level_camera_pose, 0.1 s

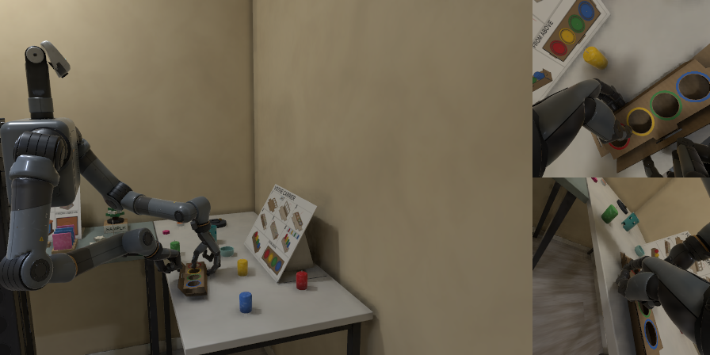R -331 598 1326, 25 97 5, 34 -13 93, 0, tips 35 78 95, 30 110 121, 6 40 65, -13 37 59. L -243 591 1402, -46 88 -8, -87 -47 -13, 42, tips 16 -23 124, 27 -81 124, 6 -83 124, -13 -41 65. Base. Camera 622, 0 18 98, 100 1 0
R417650582525597505534487593000t500500500i500500500m500500500r500500500 L439648600454588492413453487042t500500500i500500500m500500500r500500500 B500500500

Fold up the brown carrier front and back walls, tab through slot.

Rt500500499i500500499m500501500 L439648600453588492413453487044t500499500i501497501m500497500r500500499
